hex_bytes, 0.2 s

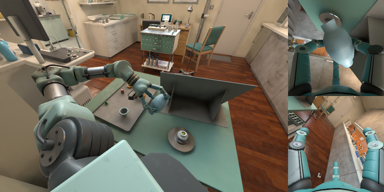R 530 313 -291, 41 7 91, 86 -37 -36, 142, tips 0 -82 147, 71 41 147, -71 41 147. L 72 381 371, 75 56 -36, -6 59 80, 71, tips 0 50 146, 34 -18 146, -35 -20 146. Base. Head 50 42. Camera 547, 0 67 74, 100 0 0

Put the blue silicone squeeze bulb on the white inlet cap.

8008008008008008000008008008008008008008008008007F17828CF8FE7C33F09BB800800800800800800800800800800800800800800
